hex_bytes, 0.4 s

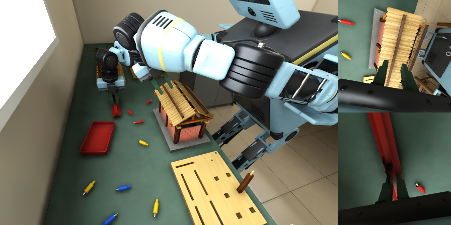R -230 447 627, 2 100 -1, 95 -2 32, 10. L 5 279 496, 47 87 16, 82 -50 28, 30. Base. Camera 1281, 4 62 79, 100 -7 0

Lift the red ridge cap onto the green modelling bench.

8007F987E800800800EFA800800800800800800BA2800800800
